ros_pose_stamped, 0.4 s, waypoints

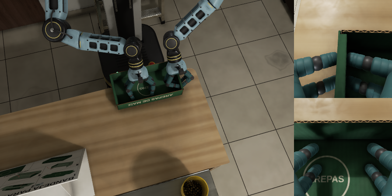R 550 -50 26, 57 -1 -82, -1 -100 0, 69, tips 19 -43 129, 19 43 129, -19 44 129, -19 -43 129. L 566 121 20, 65 5 -76, 2 -100 -4, 5, tips 19 10 106, 19 -11 106, -19 -12 106, -19 10 106. Base. Camera 997 -146 1165, -34 9 -93, 26 96 0
right_pose: {position: {x: 0.5495, y: -0.0504, z: 0.0259}, orientation: {x: 0.954, y: -0.007, z: 0.300, w: 0.002}}
right_gripper: {position: 0.0694}
right_thumb: {thumb_x: 0.0188, thumb_y: -0.0427, thumb_z: 0.1292}
right_index: {index_x: 0.0186, index_y: 0.0428, index_z: 0.1288}
right_middle: {middle_x: -0.0186, middle_y: 0.0436, middle_z: 0.1288}
right_ring: {ring_x: -0.0186, ring_y: -0.0430, ring_z: 0.1289}
left_pose: {position: {x: 0.5665, y: 0.1210, z: 0.0200}, orientation: {x: -0.938, y: -0.002, z: -0.347, w: 0.024}}
left_gripper: {position: 0.0048}
left_thumb: {thumb_x: 0.0187, thumb_y: 0.0096, thumb_z: 0.1056}
left_index: {index_x: 0.0186, index_y: -0.0114, index_z: 0.1064}
left_middle: {middle_x: -0.0186, middle_y: -0.0116, middle_z: 0.1060}
left_ring: {ring_x: -0.0186, ring_y: 0.0095, ring_z: 0.1057}
base: {forward: 0.0000, left: 0.0000, turn_left: 0.000}

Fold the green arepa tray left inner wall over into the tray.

right_pose: {position: {x: 0.5680, y: -0.0375, z: 0.0301}, orientation: {x: 0.954, y: -0.008, z: 0.299, w: 0.002}}
right_gripper: {position: 0.0697}
right_thumb: {thumb_x: 0.0187, thumb_y: -0.0427, thumb_z: 0.1293}
right_index: {index_x: 0.0186, index_y: 0.0433, index_z: 0.1287}
right_middle: {middle_x: -0.0186, middle_y: 0.0457, middle_z: 0.1300}
right_ring: {ring_x: -0.0186, ring_y: -0.0528, ring_z: 0.1282}
left_pose: {position: {x: 0.5711, y: 0.1214, z: 0.0205}, orientation: {x: -0.936, y: -0.004, z: -0.351, w: 0.026}}
left_gripper: {position: 0.0090}
left_thumb: {thumb_x: 0.0187, thumb_y: 0.0119, thumb_z: 0.1057}
left_index: {index_x: 0.0186, index_y: -0.0129, index_z: 0.1064}
left_middle: {middle_x: -0.0186, middle_y: -0.0138, middle_z: 0.1063}
left_ring: {ring_x: -0.0186, ring_y: 0.0119, ring_z: 0.1058}
base: {forward: -0.0002, left: 0.0000, turn_left: 0.000}
